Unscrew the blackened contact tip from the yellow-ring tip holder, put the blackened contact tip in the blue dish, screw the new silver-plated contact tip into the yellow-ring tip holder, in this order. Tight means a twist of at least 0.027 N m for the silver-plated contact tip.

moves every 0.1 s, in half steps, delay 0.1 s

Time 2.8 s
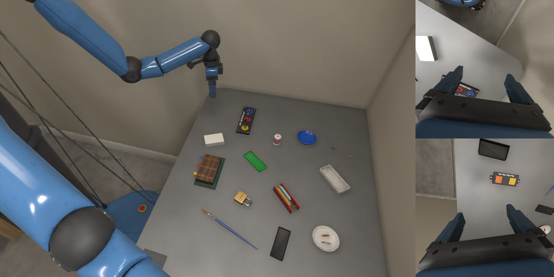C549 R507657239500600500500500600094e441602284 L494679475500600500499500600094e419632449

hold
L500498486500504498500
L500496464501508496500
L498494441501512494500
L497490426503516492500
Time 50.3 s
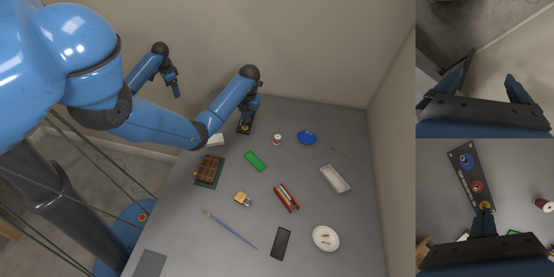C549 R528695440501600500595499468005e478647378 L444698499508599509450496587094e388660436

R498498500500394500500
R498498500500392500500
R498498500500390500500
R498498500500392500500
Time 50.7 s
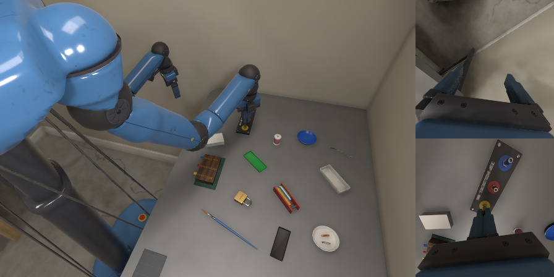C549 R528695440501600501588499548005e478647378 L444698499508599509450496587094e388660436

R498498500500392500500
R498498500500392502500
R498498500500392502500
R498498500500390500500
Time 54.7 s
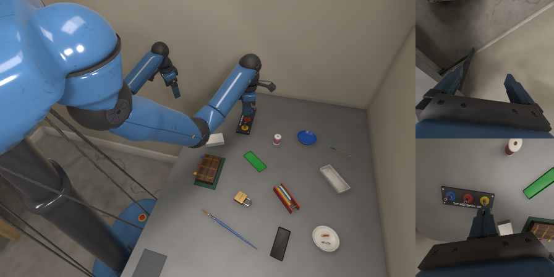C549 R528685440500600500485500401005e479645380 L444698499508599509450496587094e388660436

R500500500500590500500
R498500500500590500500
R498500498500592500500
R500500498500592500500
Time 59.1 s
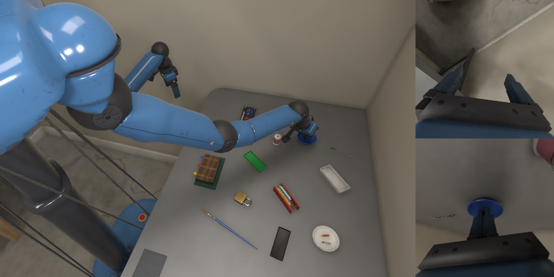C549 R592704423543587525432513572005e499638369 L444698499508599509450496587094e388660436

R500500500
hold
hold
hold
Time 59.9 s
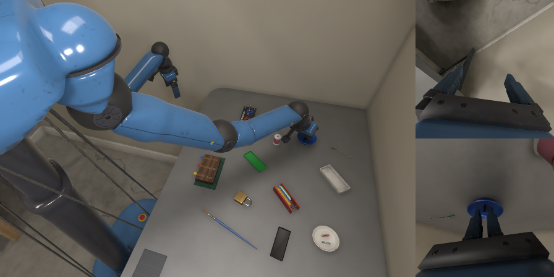C549 R592705423543587525432513572016e499638369 L444698499508599509450496587094e388660436

hold
R500496500
R500490500500502502500
R498476500501506504500
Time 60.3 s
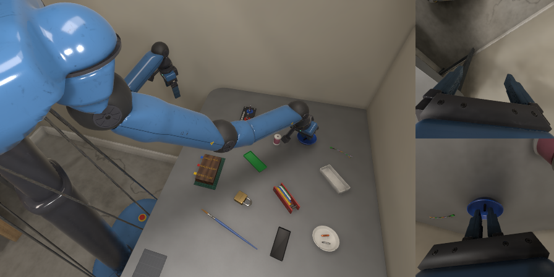C549 R592704423542587525432512572016e499638369 L444698499508599509450496587094e388660436

R498460498503512509500
R497448495502516513500
R497438491502518513540
R496448475504518513540
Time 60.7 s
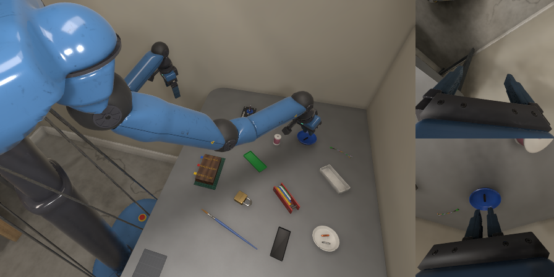C549 R592693422538590522440506580016e500637369 L444698499508599509450496587094e388660436

R494462452504518515540
R492476428502520514540
R492486407502520514540
R489492399502520514540
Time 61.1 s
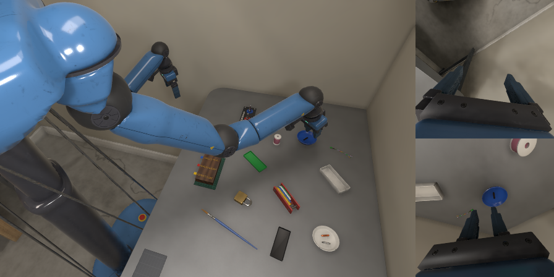C549 R590687407531593519452498588044e500641362 L444698499508599509450496587094e388660436

R490494397500520514536
R488494394500520514500
R490494395500522512500
R490496395500522512500
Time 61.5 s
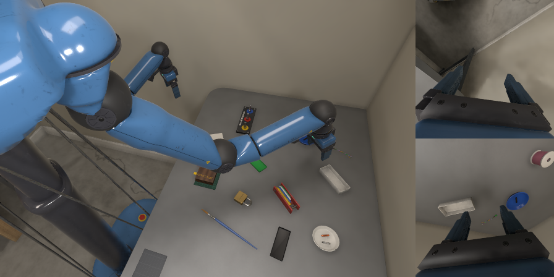C549 R588685383525596515468494594080e498645353 L444698499508599509450496587094e388660436

R490496395498520514500
R488498394498520514500
R490500397498522512500
R490500397498522512500
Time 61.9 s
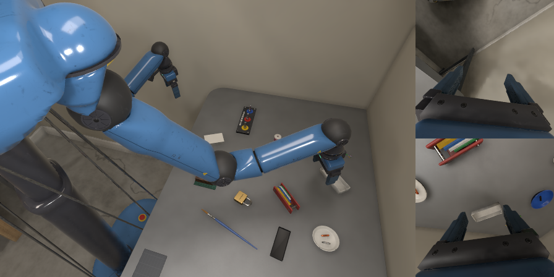C549 R585685360517598511484492598080e498646344 L444698499508599509450496587094e388660436

R490500397496522511500
R490500397496522511500
R490500397496520511500
R491504401496520511500
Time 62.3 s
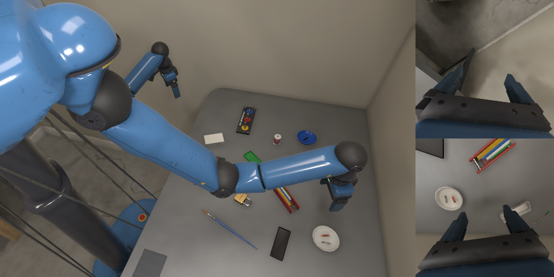C549 R583685337510599506501494600080e499645335 L444698499508599509450496587094e388660436

R491512409496522510500
R491528423496522510500
R491542437494520509500
R494544452495516507500
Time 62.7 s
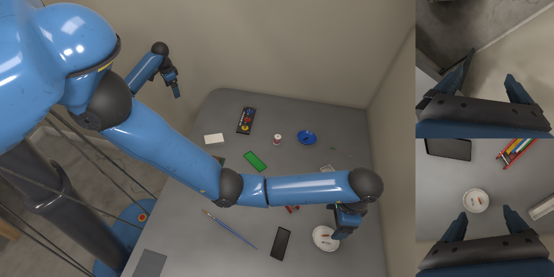C549 R581691319503600502518497598080e501644329 L444697499508599509450496587094e388660436

R496540467497514508500
R497526481497510504500
R499510492
R498502498
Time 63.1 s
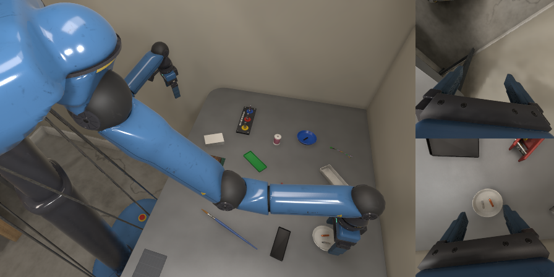C549 R581697315500600501525499597080e502643327 L444698499508599509450496587094e388660436

hold
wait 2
R500500500
hold
hold
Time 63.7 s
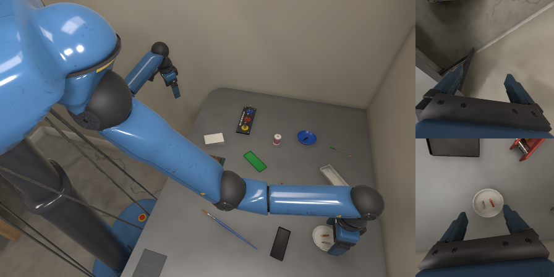C549 R581697314500600501525499597080e502643327 L444698499508599509450496587094e388660436

R500500500500500502460
R500502500500500502460
R498504500500500500460
R498508500
R498508500500500500460
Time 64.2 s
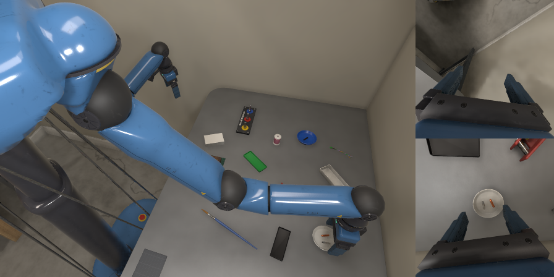C549 R580698314499600500525500597065e502643327 L444698499508599509450496587094e388660436

R498508500500500500460
R496510499500500500468
R496510499
R498510500
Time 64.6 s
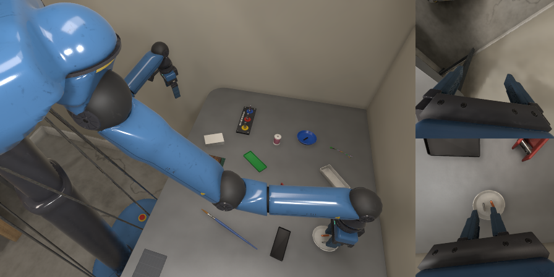C549 R580700314499600500525500597013e501643327 L444698499508599509450496587094e388660436

R498510500
R498510500
R498508500
R498508500
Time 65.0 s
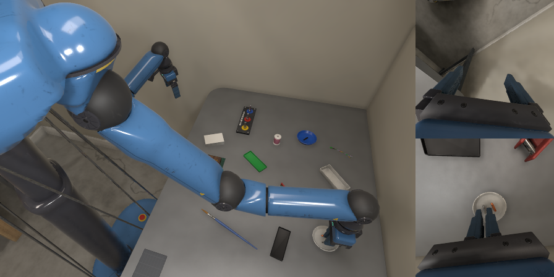C549 R580702314499600500525500597011e501644327 L444698499508599509450496587094e388660436

R496510499498500500500
R498512500
R500512500
R500512500
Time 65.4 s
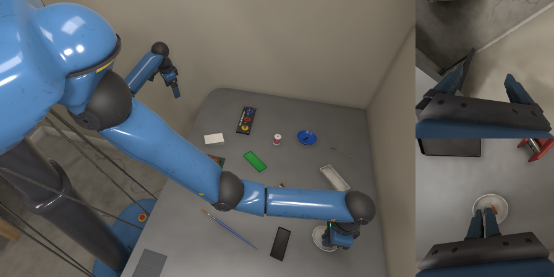C549 R579705314499600500525501597011e501644327 L444698499508599509450496587094e388660436

R500512500
R500508500
R500502500
R500500500
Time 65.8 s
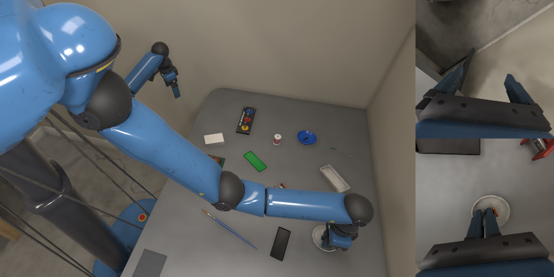C549 R579707314499600500525501597011e501644327 L444698499508599509450496587094e388660436

R500500500500500500489
hold
hold
hold
hold
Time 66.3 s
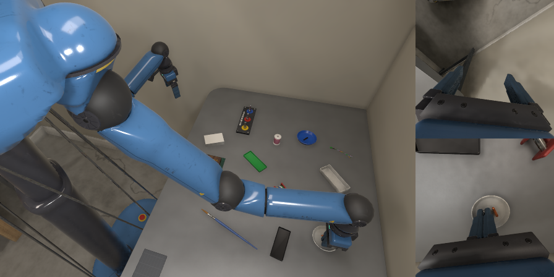C549 R579707314499600500525501597005e501644327 L444698499508599509450496587094e388660436

hold
R500492500
R500486500
R502484502
R504486503500494500500
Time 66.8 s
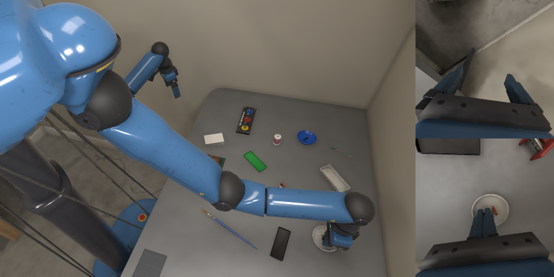C549 R579705315499600500525501597005e501644327 L444698499508599509450496587094e388660436

R504492501500460500500
R502498500500424500500
R500500500500408500500
R500500500500406500500
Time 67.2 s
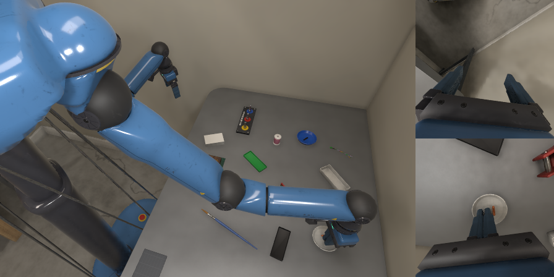C549 R580704315500600499476501597005e501643328 L444698499508599509450496587094e388660436

R500498500500406500500
R498498500500404500500
R498500500500404500500
R500500500500406500500
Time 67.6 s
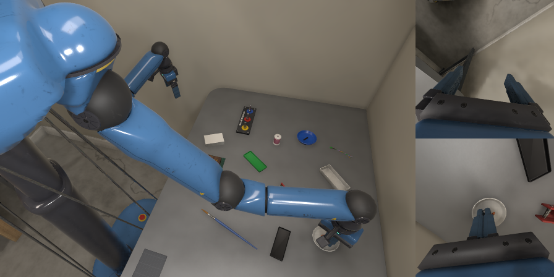C549 R580704315500600499417500556005e501644328 L444698499508599509450496587094e388660436

R500500500500406500500
R500500500500412500500
R500500500500446500500
R500502500500482500500
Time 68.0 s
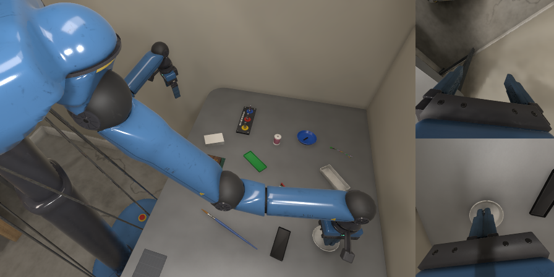C549 R580704315500600500400500501005e501644328 L444698499508599509450496587094e388660436

R500506500
R500508500
R500510500500500500500
R500510500
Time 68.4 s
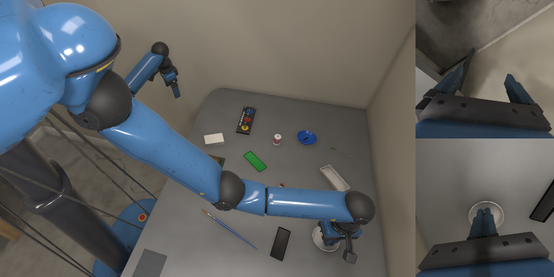C549 R580706315500600500400500499005e501644328 L444698499508599509450496587094e388660436

R500508500
R500504500500500500510
R498500500500500500507
hold
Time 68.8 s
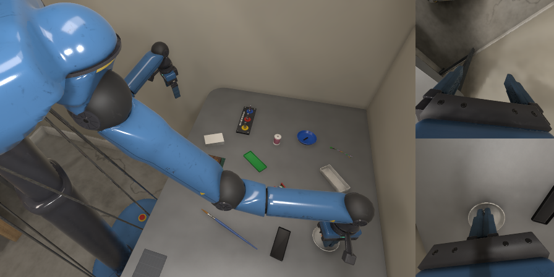C549 R580707315500600500400500499006e501644328 L444698499508599509450496587094e388660436

hold
R500500500
hold
hold
hold
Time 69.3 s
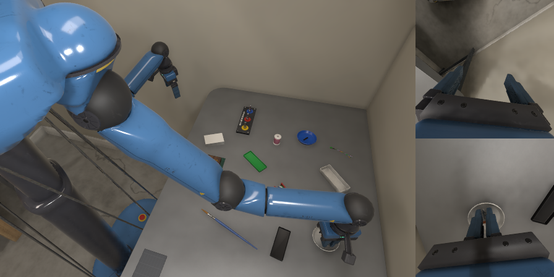C549 R580707315500600500400500499012e501644328 L444698499508599509450496587094e388660436

hold
R500496500
R500490500498500500524
R500482498494500499500
R498480498488500500500
R498484498478500500500
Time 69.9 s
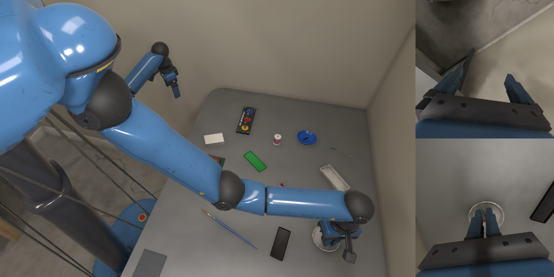C549 R580705314501600496400501499012e500644329 L444698499508599509450496587094e388660436

R501488496469500501500
R500490498465500500500
R500490498464500500500
R499490496462500499500
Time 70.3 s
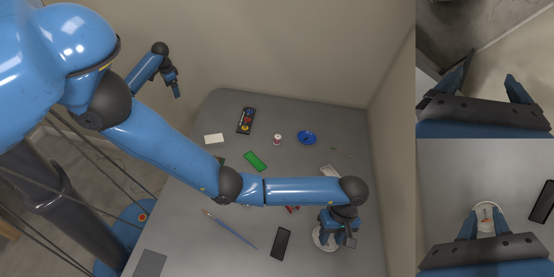C549 R580702314500596473400500499036e500645335 L444698499508599509450496587094e388660436

R499490496464500500500
R499490496464500500500
R501488496464500500500
R500488498464500500500
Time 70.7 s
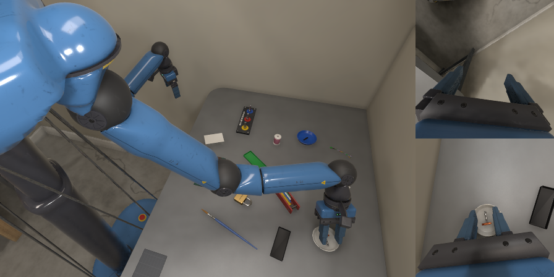C549 R580700313501585447400500499036e500645340 L444698499508599509450496587094e388660436

R500488500466500498500
R500490500476500500500
R500494500486500500500
R500496500
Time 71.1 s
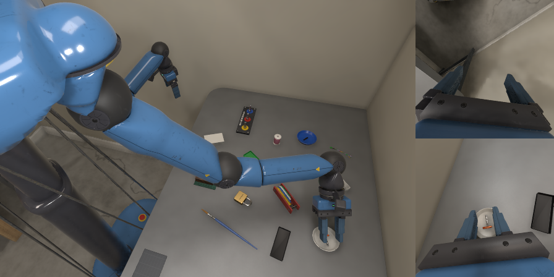C549 R580698313501571430400500499036e501644344 L444698499508599509450496587094e388660436

hold
hold
hold
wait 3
R500502500500500500475
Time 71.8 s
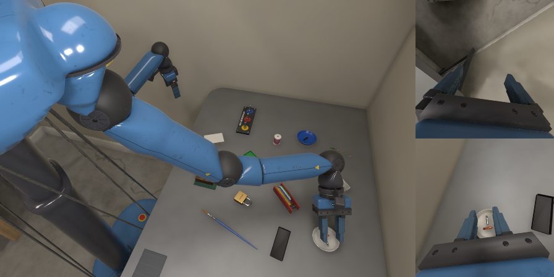C549 R580697313501571429400501499036e501644344 L444698499508599509450496587094e388660436

hold
R500504500
R498508500500500502500
R498510500
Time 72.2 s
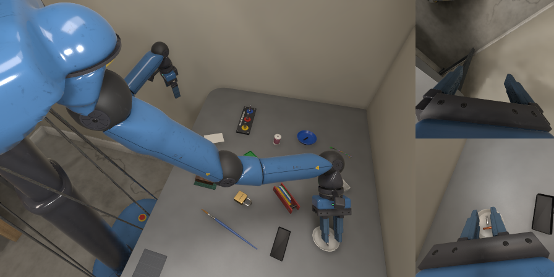C549 R580698313501570429400500499013e501643344 L444698499508599509450496587094e388660436

R500510500
R500510500
R500510500
R500510500
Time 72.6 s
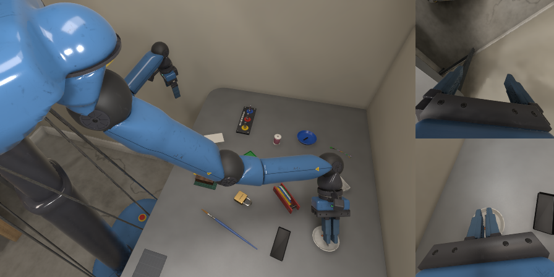C549 R580701313501570429400500499011e502643344 L444698499508599509450496587094e388660436

R500512500
R500514500
R500514500
R500512500
